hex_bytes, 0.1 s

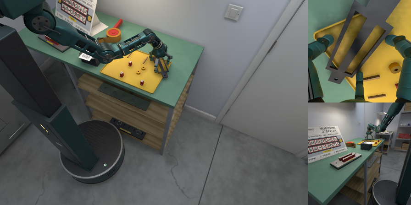R 72 914 935, 0 100 0, -97 0 -26, 111, tips 0 -64 153, 55 32 153, -56 32 153. Base. Camera 1836, 4 82 56, 100 -5 0

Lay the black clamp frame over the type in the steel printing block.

80080080080080080056280084D8007C07DA8008407DA800800800800
